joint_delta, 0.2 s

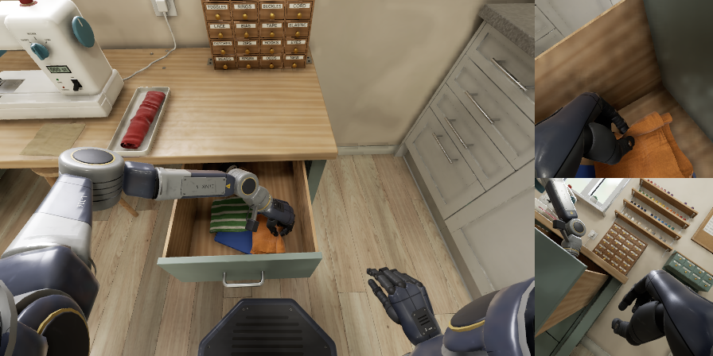R joints 62 -36 27 107 96 -106 -107, 224 -241 169, 70 25 -67, 63 22 75, 6, tips 16 32 124, 16 61 125, 6 43 75, -10 40 66, -21 39 59. L joints 17 66 -117 72 -71 36 135, 384 -36 42, -18 6 -98, -3 100 6, 0, tips 17 -38 123, 17 -54 124, 7 -45 63, -10 -43 56, -22 -42 51. Torso joints 428. Base. Head 0 55. Camera 104 0 745, 57 0 -82, 0 -100 0

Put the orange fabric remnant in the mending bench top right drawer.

R500500500500500500500501t500500500i500500500m500500500r500500500l500500500 L496493499495496491496500t501483493i502515493m500500500r500500500l501501501
